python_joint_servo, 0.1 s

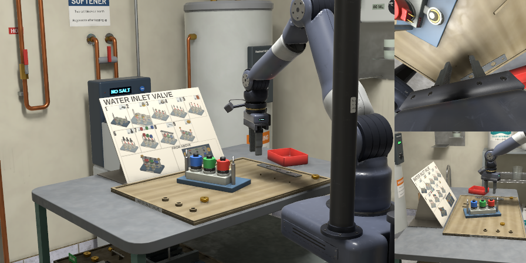R joints -3 37 85 0 58 -75, 523 28 101, 0 0 -100, 98 -20 0, 45. Torso joints 544. Base. Camera -988 910 501, 90 -40 -19, -41 -91 -2
arm.servo_j([-0.057, 0.641, 1.489, 0.005, 1.010, -1.315])
arm.gripper.move(0.045)
torso.move(0.544)
base.move(0.000, 0.000, 0.000)

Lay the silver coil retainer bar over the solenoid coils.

arm.servo_j([0.006, 0.664, 1.497, 0.004, 0.979, -1.072])
